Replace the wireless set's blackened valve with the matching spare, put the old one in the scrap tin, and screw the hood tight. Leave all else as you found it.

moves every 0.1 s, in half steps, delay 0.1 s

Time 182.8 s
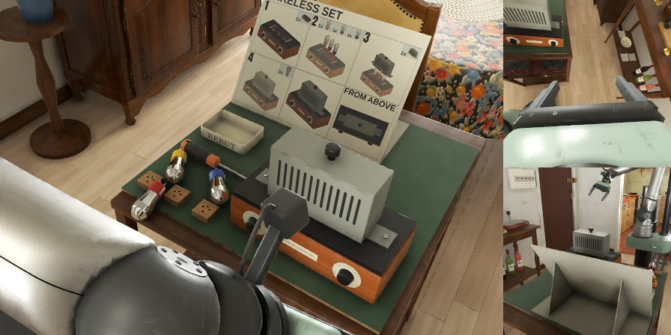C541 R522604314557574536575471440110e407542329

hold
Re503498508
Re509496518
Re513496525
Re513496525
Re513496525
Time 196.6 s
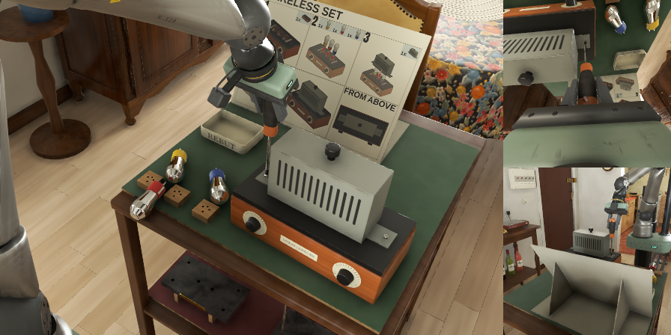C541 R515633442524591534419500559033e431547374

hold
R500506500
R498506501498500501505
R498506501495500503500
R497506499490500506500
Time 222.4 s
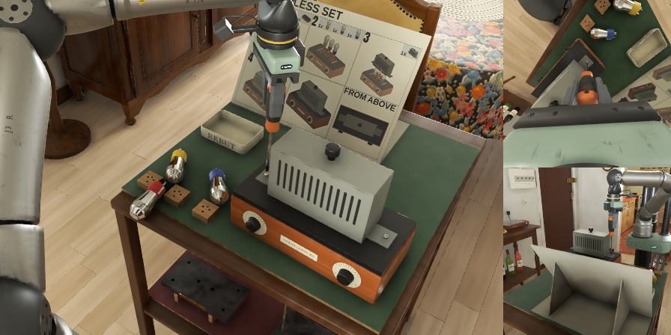C541 R514630442500600500497500600032e428582415

R501500497500612500500
R500500500500612500500e500538522
R500500500500612500500e500520512
R500500500500612500500
R502502499502612499500e500500500
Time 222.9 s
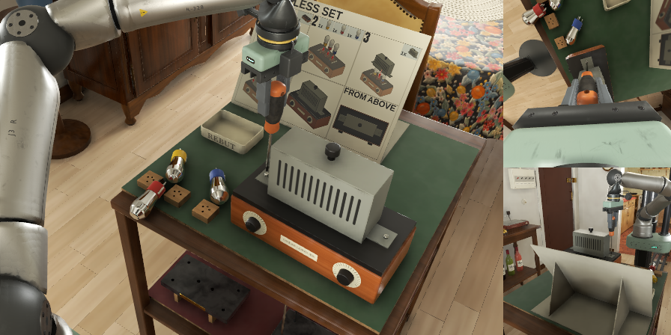C541 R514630441500600500587500550032e428589420

R501508502500604500500
R500510500500564500500e498506504
R500516500
hold
hold
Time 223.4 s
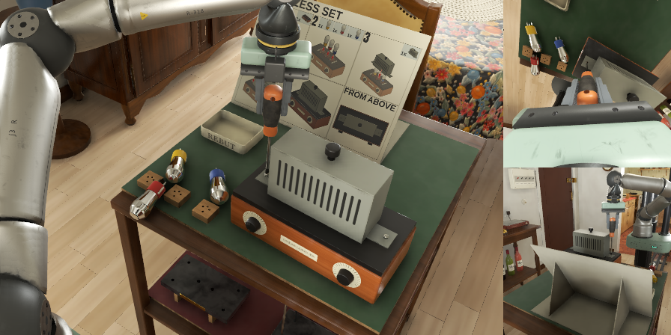C541 R514632441500600500600500491032e428590420

hold
R501506502502452499500
R499506503502404499500
R501506502500388500500
R501506502500386500500e503470482
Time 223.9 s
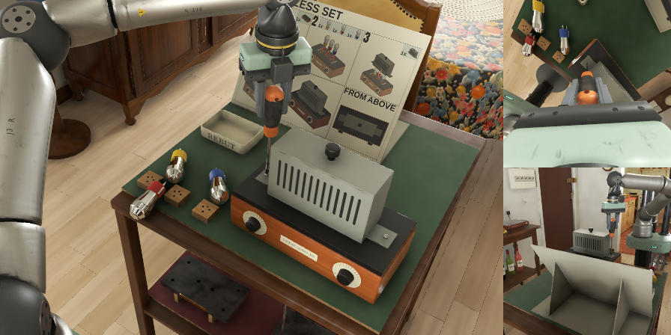C541 R514632441500600500593500536032e428586418

R501506502501386502500
R498506501500386500500
R500506500502386499500
R500506500501386502500
R501506502501386502500
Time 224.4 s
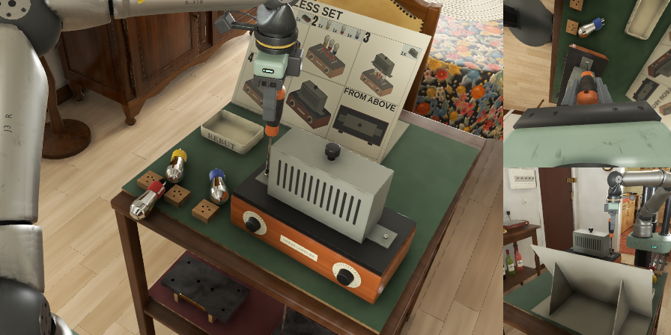C541 R514632441500600500501500600032e429575410

R500506500500384500500
R498506501500384500500
R500506500500386500500
R500506500500386500500
R500506500500386500500
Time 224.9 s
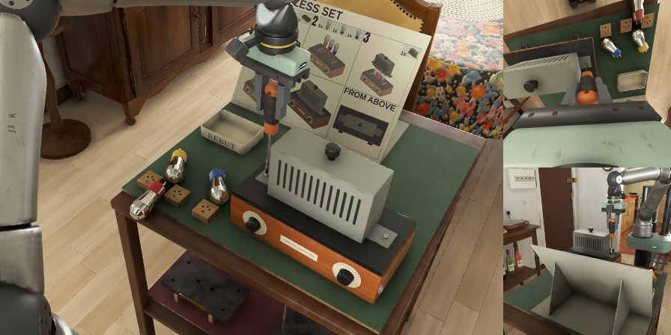C541 R514632441500600500418500557032e432567403

R500506500500386500500
R502506499500384500500
R502506499500384500500
R502506499500386500500e510490486
R500506500502386499500e501498497
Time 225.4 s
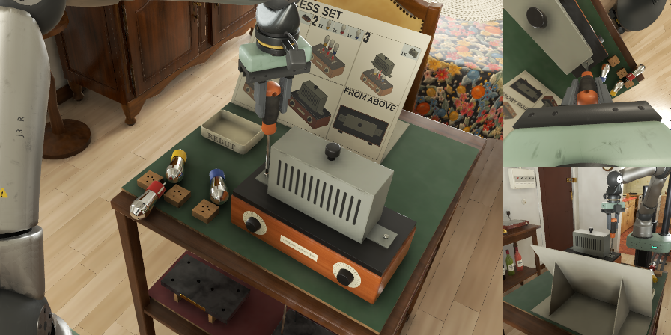C541 R514632441500600500417500444032e438560395

R500506500502386499500e500500500
R501506502502386499500e502498499
R501504502500394500500
R501496502499432498500
R500486500502482499500
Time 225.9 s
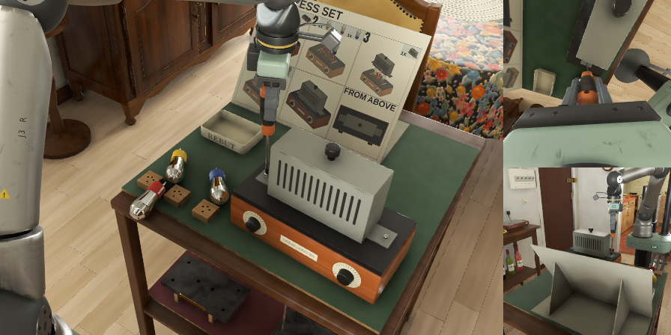C541 R514632441500600500494500400032e439559394

R500486500502540499500
R500494500500584500500
R498500501500602500500
R498500501500604500500
R500498500500604500500
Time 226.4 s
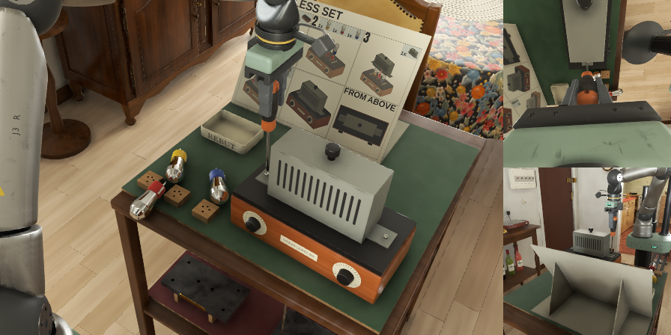C541 R514630441501600501429501429032e434563399

R500500500499604503500
R500504500501606502500
R501508502500598500500
R500512500498560501500
R500514500
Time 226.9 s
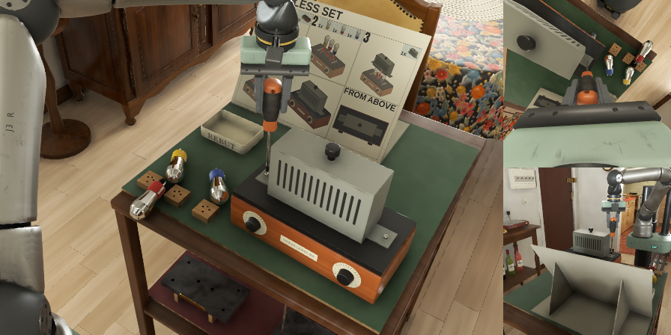C541 R514631442500600500400500505032e431569405

R500510500
R500506500500500500500
hold
hold
R498506501500456500500
R499506503500412500500
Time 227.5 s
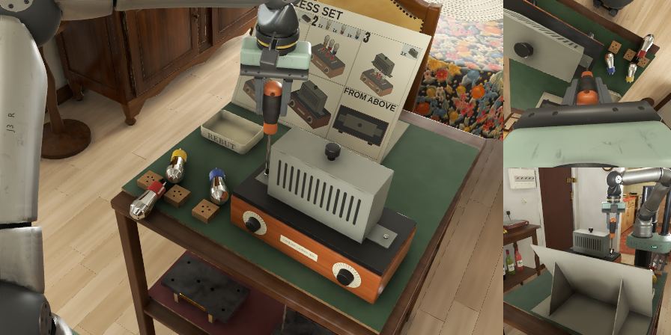C541 R514632441500600500400500505032e431569405

R501506502500398500500
R500506500500398500500
R500506500502396499500
R500506500503396501500
R501506502500398500500
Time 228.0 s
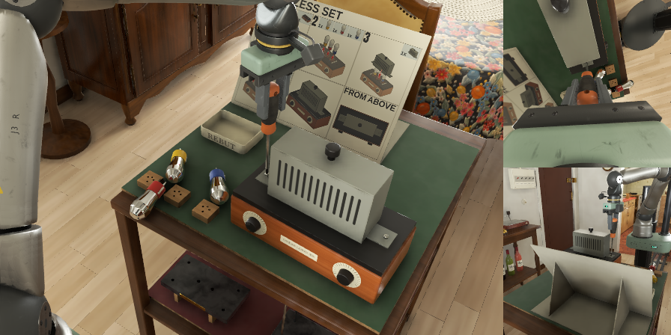C541 R514632441500600500439500421032e436562398

R501506502500404500500
R500506500502440499500
R500506500503478501500
hold
hold
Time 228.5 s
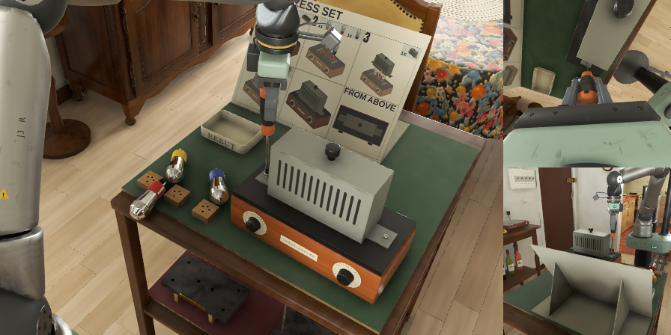C541 R514632441500600500489500401032e438559394

R499486503
R496464498
R483448473
R468446447e474454433
R458452430e470448415
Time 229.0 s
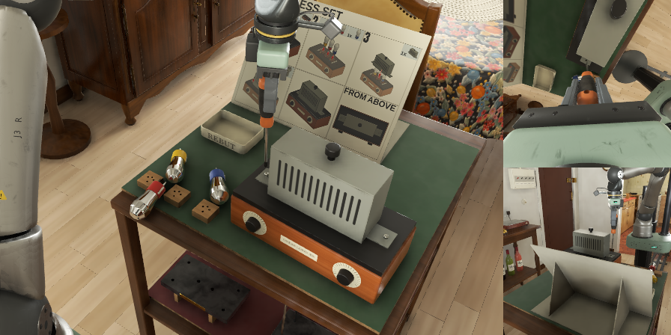C541 R512624437500600501490501401032e435553386

R457462425e470450408
R464472435
R473482453
R485492476
hold
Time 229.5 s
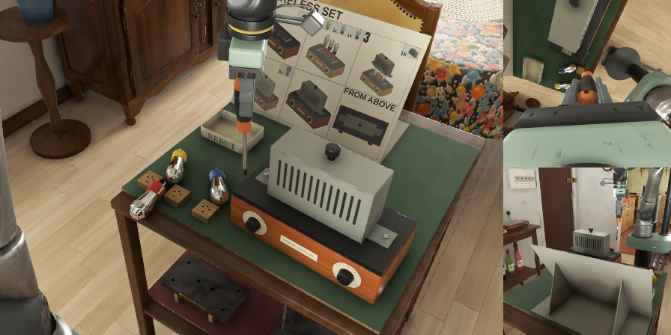C541 R502616421500600501490501401032e430544367

hold
hold
R497500481500520500500
R494500461500540500500
R492500462500536500500
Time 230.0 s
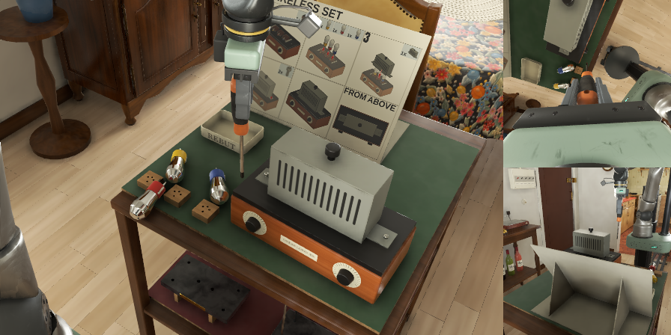C541 R502616419500600500483500401032e430544366

R496500474500526500500
R496500479498522501500
R497500476498522501500
R496500479500522500500e514490458
R496500479500522500500e522490446
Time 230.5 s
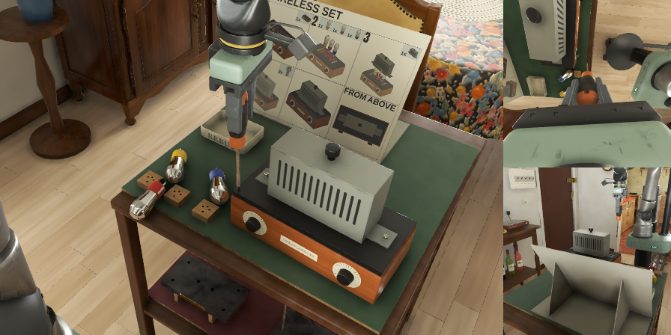C541 R500616411500600500457500410032e430541357

R497500476500522500500e521492451
R496500479500522500500e506496468
R496502467498532501500e462502510
R492502450498548501500
R488500444499558498500
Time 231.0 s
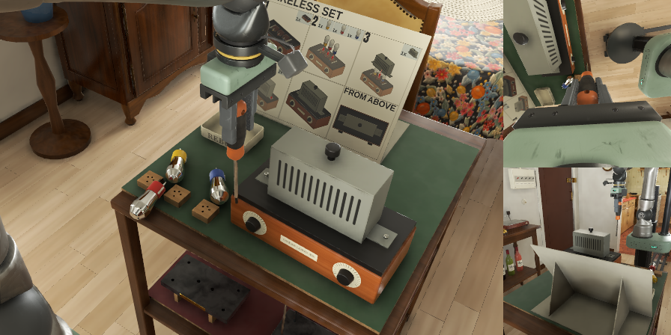C541 R499617403499600500432500426032e425541352

R491500437500562500500
R488502418498580501500e427524553
R486502400498598501500e429534567
R489500398498606501500e452534566
R505502400498608501500e484528565
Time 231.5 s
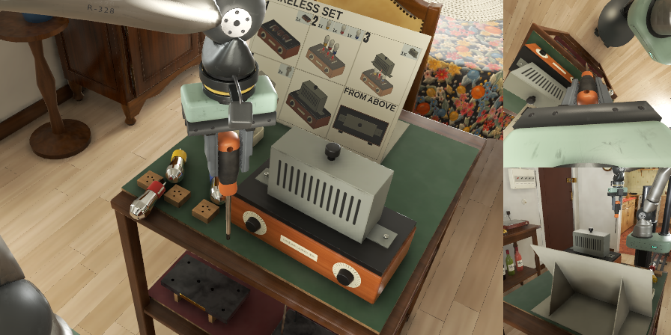C541 R496617380500600501400500495032e406548367

R527502409498610501500e524516556
R549502421498610501500e558504546
R572502438498608501500e585498536
R585500458500608500500e599502532
R590500485499608498500e600514541
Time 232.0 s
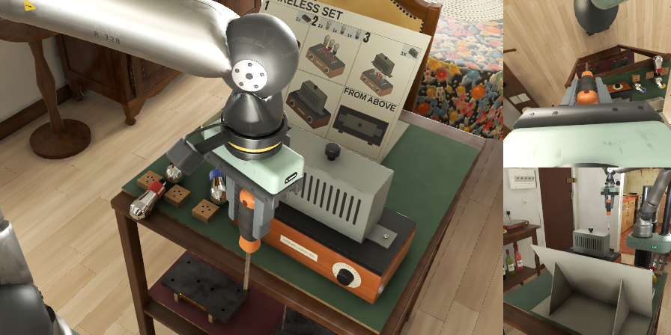C541 R506617360499600500438499579032e418550378

R591502513499608498500e597532559
R589504543499608498500e595552575
R589506562500608500500e591568580
R589506569500608500500e590578573
R586506568502606499500e585578559
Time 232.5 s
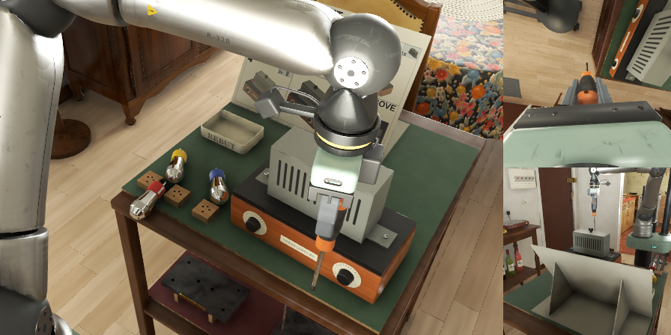C541 R530618366499600500538501593032e445561395

R571506559502588499500e568564540
R555504545500570500500e547536515
R539502535501550497500e519490481
R520500520501524497500e498474475
hold
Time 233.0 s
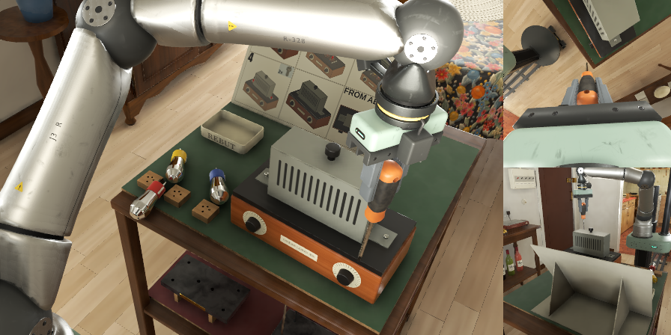C541 R548620379499600500592501540032e462572402

hold
hold
hold
R477498493500504500500
R452496483500508500500
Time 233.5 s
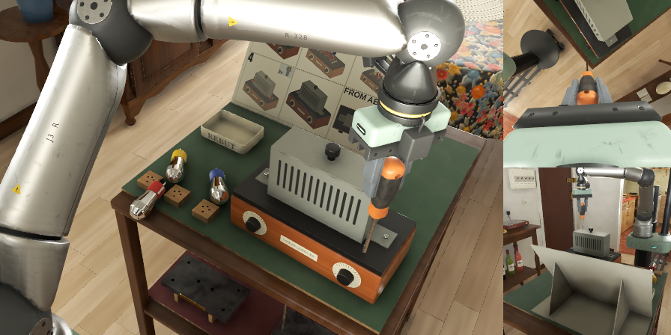C541 R547619380500600500593500536032e459570400

R427494475500512500500
R412494470500516500500
R403494467500518500500e418490509
R402494465499518503500e422498512
R406496468499516503500e427502511
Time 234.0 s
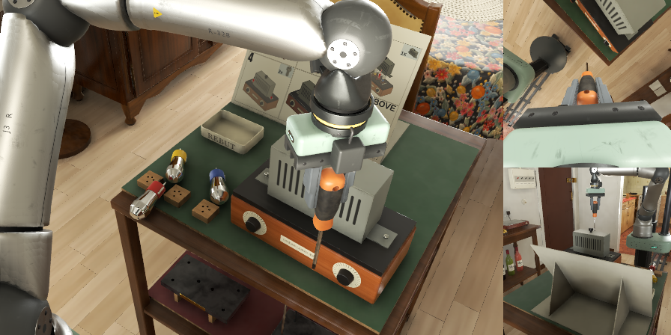C541 R523618371501600501598499522032e438567402

R410494470499514503500e431508511
R427496475498512501500
R449498483498510501500
R474498493
R492498498
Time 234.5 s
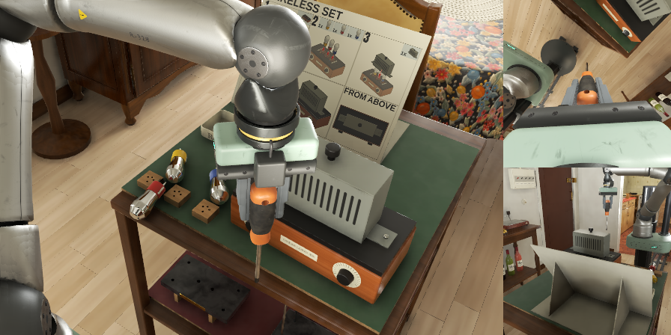C541 R506617366501600500599499512032e425568404

hold
hold
Re494486487
Re481462460
Re472448437
Re474446429
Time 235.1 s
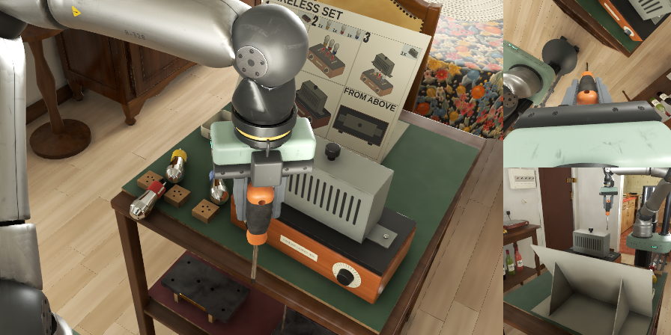C541 R506617366500600500599500512032e423564400

Re478450429
Re483454425
Re488458425
Re491462427
Re494468428
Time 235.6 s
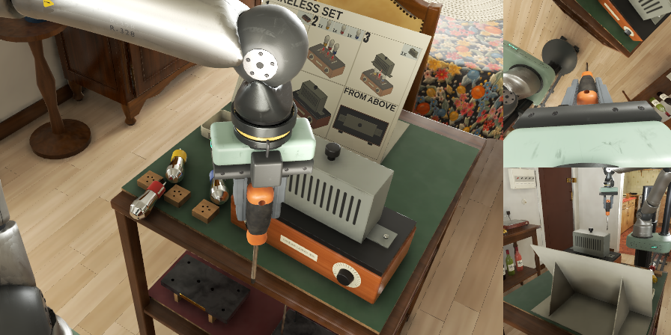C541 R506617366500600500599500512032e417549376

Re500472429
Re502476432
Re505478437
Re507482444
Re507486448
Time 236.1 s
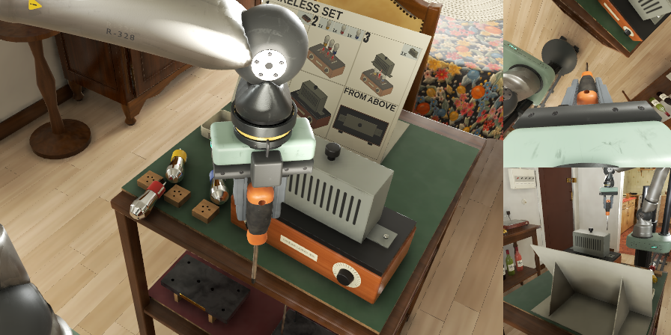C541 R506617366500600500599500512032e418542358

Re508490452
Re508492457
Re509494461
Re509494466
Re508494469
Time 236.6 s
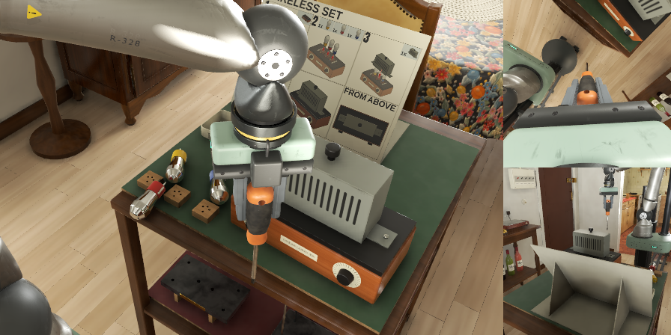C541 R506617366500600500599500512032e420540346

Re508496471
Re508498476
hold
hold
hold
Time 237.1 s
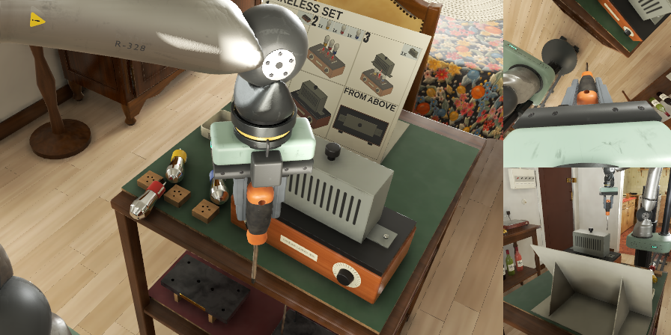C541 R506617366500600500599500512032e421540341

R527500504500508500500
R557500511500518500500
R585502517501524502500
R599500522500528500500
R605502528499532498500
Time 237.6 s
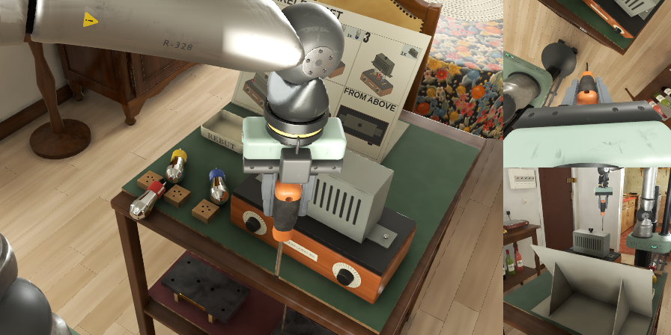C541 R520617368499600500600501498032e441539339

R606504537501534497500
R603506546502534499500
R599510551500532500500
R594512558499532498500
R588514567501534497500
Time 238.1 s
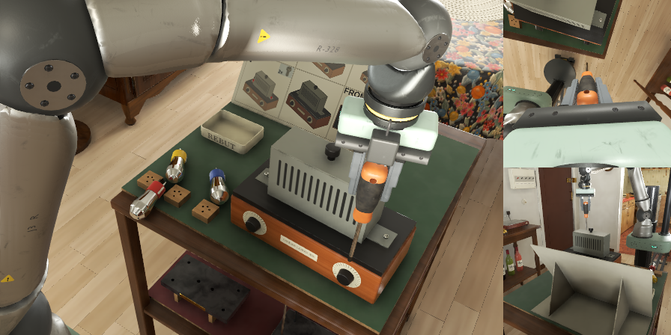C541 R549619380499600500594501466032e473548340

R573520577501534497500
R555526583500530500500
R536524572500524500500
R524520553501518497500e533530529
R510508527
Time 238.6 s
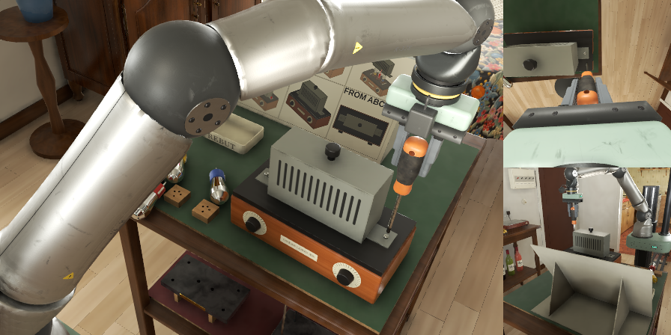C541 R565625400499600500581500442032e490561352

R501502509500502500500
hold
R500500500
hold
hold
hold
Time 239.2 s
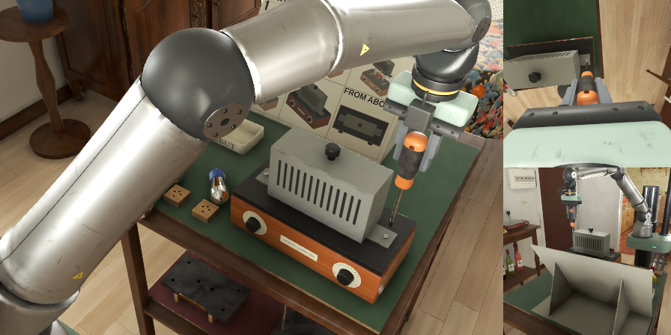C541 R566626402500600500580500440032e491561352

R500512500
R499526503502500499500
R499530503
R498524501
R498520501
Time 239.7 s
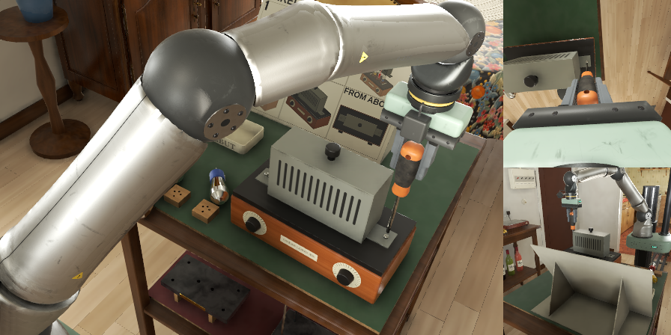C541 R566632403500600501580500440032e491562352

R498516501
R500508500
hold
hold
hold
R501506502500492500500
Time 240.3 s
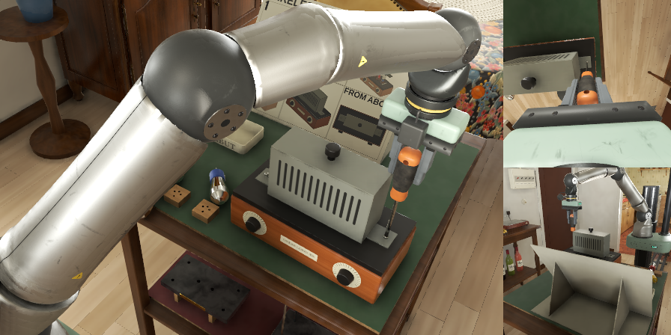C541 R565633403500600501580500440032e491562352

R501506502500450500500
R503506501500408500500e514508481
R503506501500390500500
R503506501500386500500
R501506502500386500500e515512476
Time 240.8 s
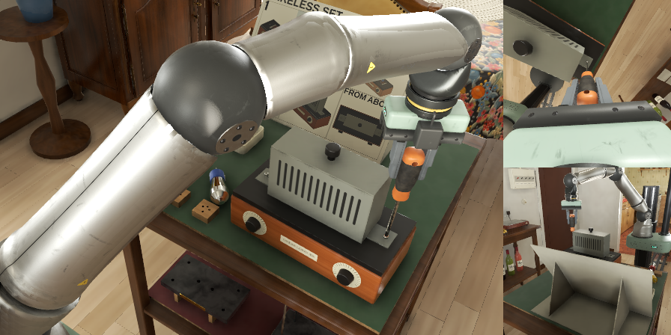C541 R566633403500600500599500515032e494563349

R500506500500386500500
R502506499502386499500
R500506500500386500500e518512477
R501506502500386500500
R503506501500386500500
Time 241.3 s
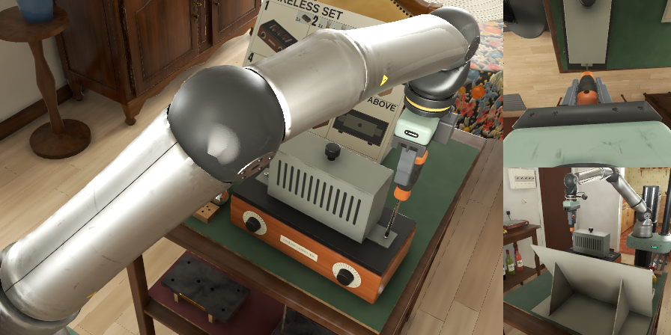C541 R566633403501600500532500595032e498566343

R500506500500386500500e519520478
R500506500500384500500
R502506499500384500500
R500506500500386500500e520520480
R500506500500386500500
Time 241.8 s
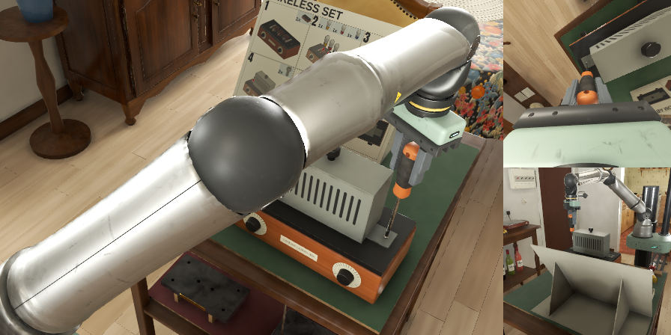C541 R565633403501600500431501572032e503571338

R502506499500386500500
R500506500500386500500e521524482
R502506499500386500500
R502506499500386500500
R502506499500386500500e520528483
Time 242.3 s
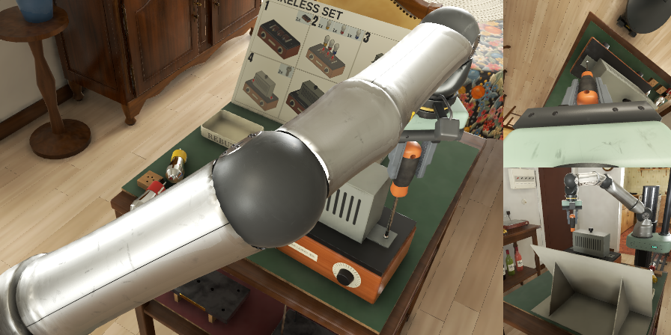C541 R565633403500600500404501472032e507576334

R502506499500386500500
R502506499500386500500
R502506499500386500500e519528485
R501506497500394500500
R501506497500434500500
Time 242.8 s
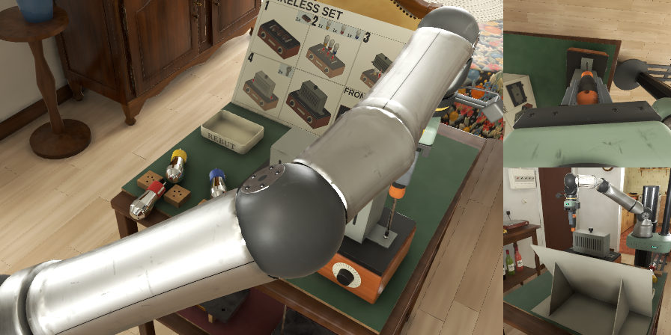C541 R565633403500600500478500402032e512583330

R500506500500476500500
hold
R502506499
R502504499
R502494499
R500484500500508500500
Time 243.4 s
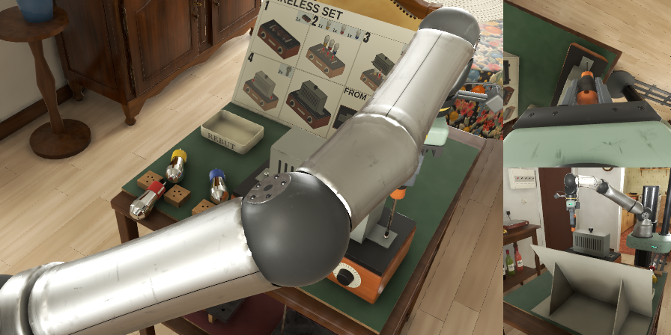C541 R565633403500600500488500401032e512583330

R500486500500548500500e492488505
R500494500500590500500e488484508
R501498502500608500500
R498498501500612500500
R500498500500612500500e485478510
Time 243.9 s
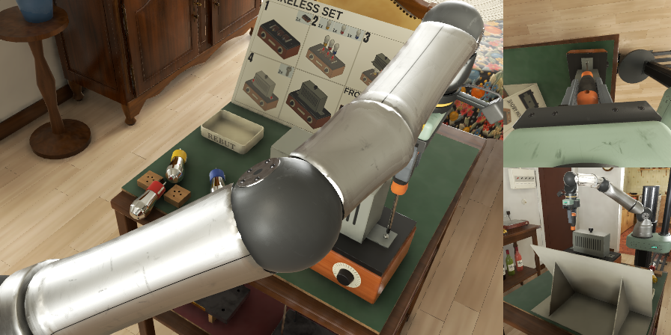C541 R565631403500600500428500431032e508578333

R500500500500612500500
R501500502500612500500
R498498501500612500500e485480514
R502500499500612500500
R502500499501612502500
